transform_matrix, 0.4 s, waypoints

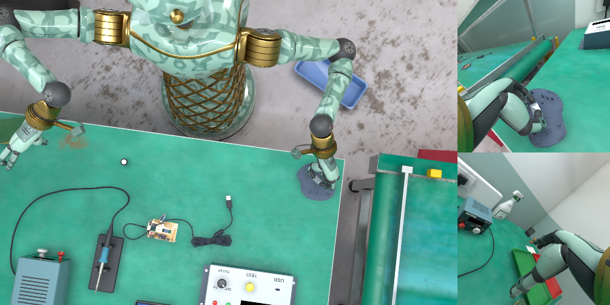R 398 -329 962, 30 -27 -91, 68 -61 40, 81, tips 13 -10 103, 18 89 104, 3 90 105. L 354 385 764, 35 -24 -91, -57 -83 0, 10, tips 15 -23 91, 15 -54 92, 5 -37 57. Camera 443 167 2066, -10 -2 -99, -14 99 -1
right matrix: 0.664 0.684 0.302 0.398 0.748 -0.607 -0.269 -0.329 0.000 0.404 -0.915 0.962; gripper: 0.081; thumb: 0.013 -0.010 0.103; index: 0.018 0.089 0.104; middle: 0.003 0.090 0.105
left matrix: 0.749 -0.565 0.346 0.354 -0.511 -0.825 -0.241 0.385 0.422 0.004 -0.907 0.764; gripper: 0.010; thumb: 0.015 -0.023 0.091; index: 0.015 -0.054 0.092; middle: 0.005 -0.037 0.057

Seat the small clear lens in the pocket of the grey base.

right matrix: 0.664 0.684 0.302 0.398 0.748 -0.608 -0.268 -0.329 0.000 0.404 -0.915 0.962
left matrix: 0.726 -0.583 0.364 0.354 -0.523 -0.813 -0.258 0.382 0.446 -0.003 -0.895 0.756; gripper: 0.006; thumb: 0.014 -0.026 0.089; index: 0.015 -0.050 0.090
